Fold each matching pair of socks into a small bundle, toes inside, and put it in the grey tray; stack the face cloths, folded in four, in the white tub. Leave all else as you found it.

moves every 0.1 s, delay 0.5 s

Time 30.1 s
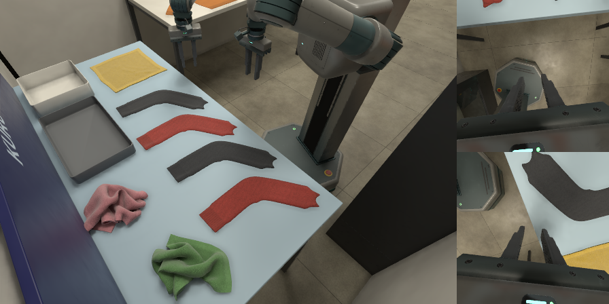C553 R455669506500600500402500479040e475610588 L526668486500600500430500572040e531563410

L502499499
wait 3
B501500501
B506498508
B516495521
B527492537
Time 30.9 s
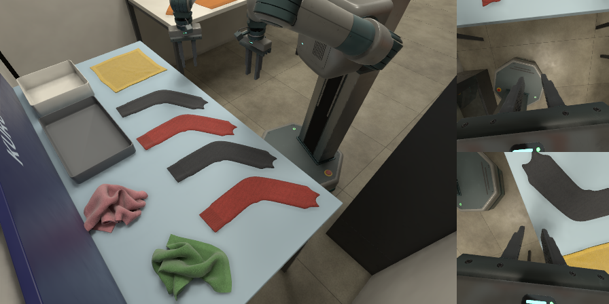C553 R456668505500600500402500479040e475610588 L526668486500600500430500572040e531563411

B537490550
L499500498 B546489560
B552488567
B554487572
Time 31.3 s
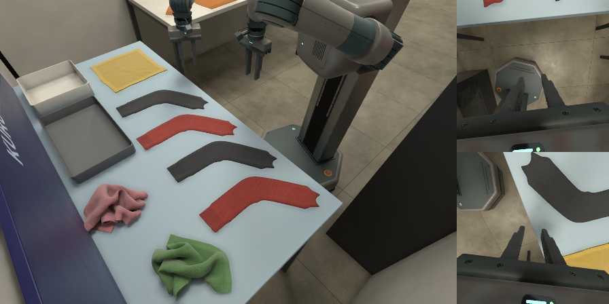C553 R454668501500600500403500476040e470610584 L525668484500600500428500570040e531563408

B554487573
R503497501 B552487570
B548488564
B542489556
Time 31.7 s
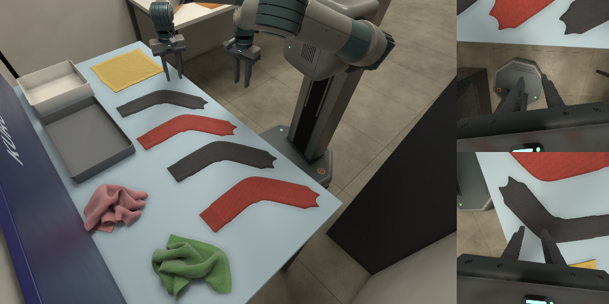C553 R439669476501600500407500463040e450610564 L512668469500600500419500559040e530563397

B534491546
B523494532
B512497517
hold
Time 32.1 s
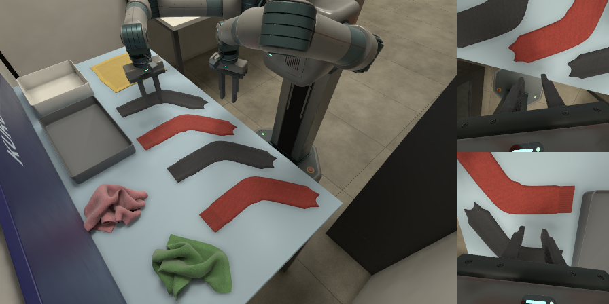C553 R426669436501600500417501445040e418610525 L499668444500600500409500541040e531563377

hold
hold
hold
hold
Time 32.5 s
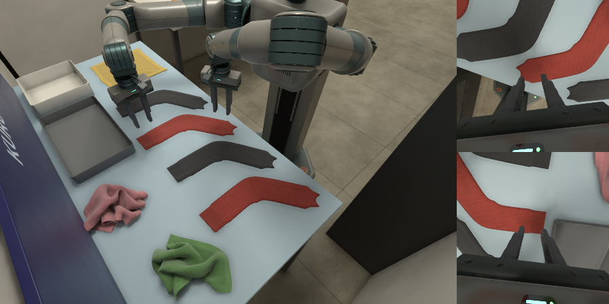C553 R423669412501600501424501435040e402610495 L494669428501600501405500530040e535563365

hold
hold
hold
R501505501 L502505501
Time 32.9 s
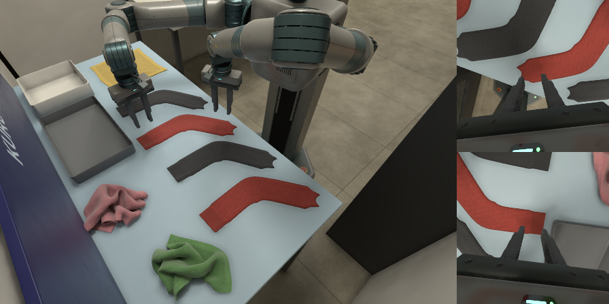C553 R423668412500600500424500435040e401610494 L495668429500600500405500530040e535563364

R500512501 L503512501
R499520501 L505520501
R497525502500499500500 L506526502500499500500
R497529502 L507530502
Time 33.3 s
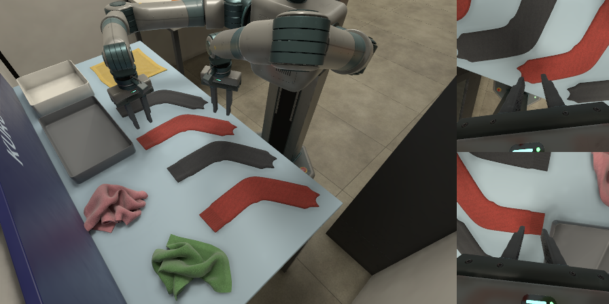C553 R423668412500600500424500435040e401610493 L494668428500600500405500530040e535563364

R497531503 L507532503
R497531502500499501500 L507532503500499501500
R497531502 L506531503
R498527501 L505527502
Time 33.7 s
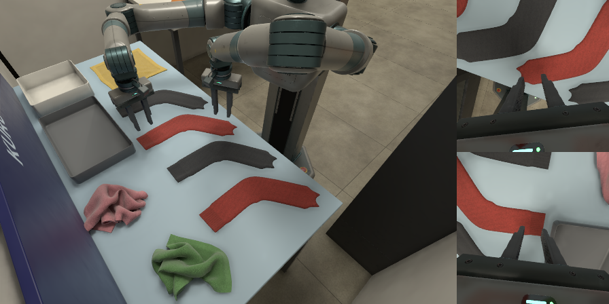C553 R423672412500600500424500435040e401612494 L495672429500600500405500530040e534564364

R499523501 L504523501
R500518501 L503518501
R501514501 L502515501e494510502
R501511501 L502511500
